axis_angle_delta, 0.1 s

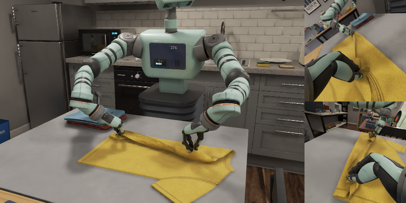R 518 -66 836, -58 1 -81, 14 98 -10, 0, tips 11 28 105, 18 39 105, 3 41 106. L 581 239 850, -23 0 -97, -9 100 2, 0, tips 13 -30 105, 18 -42 106, 5 -43 106. Base. Camera 1370 388 1242, -90 -34 -28, -35 94 0

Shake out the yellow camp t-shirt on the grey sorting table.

right position: 0.1 -0.1 -0.7; rotation: -0.04 1.00 0.00 3.2; thumb: 0.7 4.1 -2.3; index: -0.4 -2.4 -1.4; middle: 0.2 -1.5 -0.9
left position: 0.2 0.0 -1.6; rotation: 0.08 1.00 -0.01 1.2; gripper: 0.0; thumb: 0.6 -3.9 -2.3; index: -0.4 2.5 -1.5; middle: -0.1 1.3 -0.8
base: 0.0 0.0 0.0
